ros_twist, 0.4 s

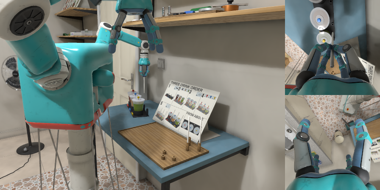R 301 -348 527, 0 0 -100, 54 84 0, 126, tips 0 -73 123, 72 0 123, 0 72 123, -72 0 123. L 230 687 284, 0 0 -100, 52 85 0, 0, tips 0 7 121, 8 0 121, 0 -7 122, -6 0 121. Base. Camera 374 -874 549, -10 96 -25, 99 10 0

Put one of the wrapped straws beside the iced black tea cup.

right_twist: {linear: {x: 0.000, y: 0.000, z: 0.000}, angular: {x: 0.00, y: 0.00, z: 0.00}}
right_gripper: {position: 0.126}
right_thumb: {thumb_x: 0.000, thumb_y: 0.000, thumb_z: 0.000}
right_index: {index_x: 0.000, index_y: 0.000, index_z: 0.000}
right_middle: {middle_x: 0.000, middle_y: 0.000, middle_z: 0.000}
right_ring: {ring_x: 0.000, ring_y: 0.000, ring_z: 0.000}
left_twist: {linear: {x: -0.069, y: 0.200, z: -0.067}, angular: {x: 0.01, y: -0.02, z: 0.22}}
left_gripper: {position: 0.000}
left_thumb: {thumb_x: 0.000, thumb_y: 0.000, thumb_z: 0.000}
left_index: {index_x: 0.000, index_y: 0.000, index_z: 0.000}
left_middle: {middle_x: 0.000, middle_y: 0.000, middle_z: 0.000}
left_ring: {ring_x: 0.000, ring_y: 0.000, ring_z: 0.000}
cmd_vel: {linear: {x: 0.000, y: 0.000}, angular: {z: 0.000}}
